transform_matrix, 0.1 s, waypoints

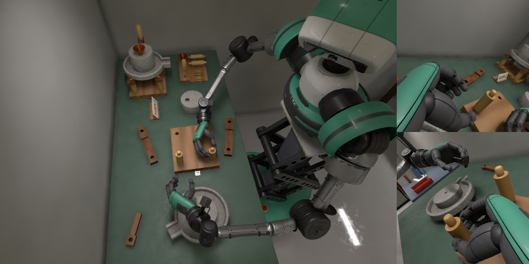R 408 9 85, -42 81 -41, 88 48 5, 23, tips 16 30 123, 22 68 125, 4 68 125, -12 63 121, -28 65 109. L 546 147 156, -25 -86 -44, -95 29 -4, 36, tips 15 -21 125, 21 -72 125, 4 -72 125, -12 -73 122, -28 -75 110. Base. Camera 548 490 976, -10 -55 -83, -98 17 0
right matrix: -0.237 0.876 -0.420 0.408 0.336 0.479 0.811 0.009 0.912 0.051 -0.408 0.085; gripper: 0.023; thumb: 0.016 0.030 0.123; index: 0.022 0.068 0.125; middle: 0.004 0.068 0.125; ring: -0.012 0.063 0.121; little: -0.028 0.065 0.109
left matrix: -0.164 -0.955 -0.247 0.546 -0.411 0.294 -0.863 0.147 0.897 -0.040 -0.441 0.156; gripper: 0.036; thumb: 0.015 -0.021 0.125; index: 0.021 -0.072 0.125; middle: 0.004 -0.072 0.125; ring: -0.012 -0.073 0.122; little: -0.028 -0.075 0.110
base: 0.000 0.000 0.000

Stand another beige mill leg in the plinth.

right matrix: -0.236 0.876 -0.420 0.408 0.338 0.479 0.810 0.010 0.911 0.049 -0.409 0.072; gripper: 0.007; thumb: 0.019 0.065 0.107; index: 0.021 0.044 0.116; middle: 0.005 0.055 0.120; ring: -0.012 0.060 0.120; little: -0.028 0.066 0.109
left matrix: -0.164 -0.955 -0.248 0.546 -0.411 0.294 -0.863 0.147 0.897 -0.039 -0.441 0.156; gripper: 0.035; little: -0.028 -0.076 0.109
